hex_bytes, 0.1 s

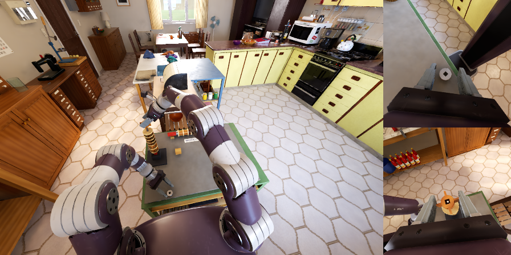R -253 461 509, -72 70 -4, -5 0 100, 54. L -135 773 266, 63 70 -35, -48 0 -88, 52. Base. Camera 834, 0 71 71, 100 0 0

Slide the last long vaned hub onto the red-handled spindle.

7A67FF8598008008007D6800800800800800800713800800800
